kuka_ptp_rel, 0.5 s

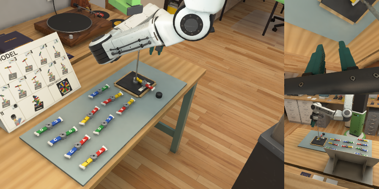R joints -35 55 92 115 -42 -87 -45, 718 -223 977, 31 -18 -93, 51 86 0, 32. Torso joints 563. Base. Camera -175 612 1683, 58 -51 -63, -59 -80 10

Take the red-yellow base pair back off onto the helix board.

PTP_REL {A1 -4.21, A2 -8.45, A3 6.60, A4 1.41, A5 14.40, A6 -4.89, A7 -17.96}
